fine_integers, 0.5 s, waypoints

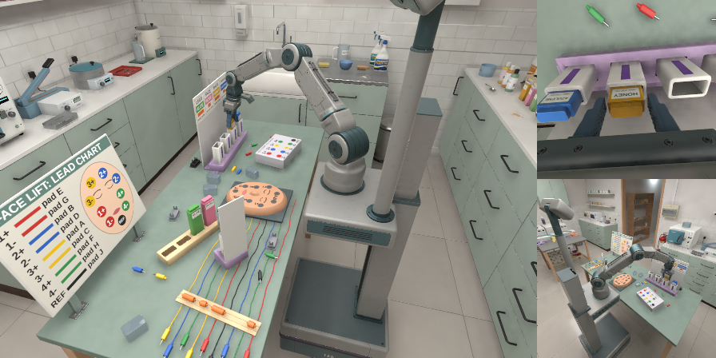R 629 -323 147, 17 0 -98, -1 100 -1, 55. Base. Camera 61 1022 831, 22 -78 -58, -96 -27 -1
62920,-32281,14651,-143,29663,-87,5514,0,0,0

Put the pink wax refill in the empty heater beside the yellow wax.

62530,-31758,17868,-83,29662,-102,5513,-9,-2,-2
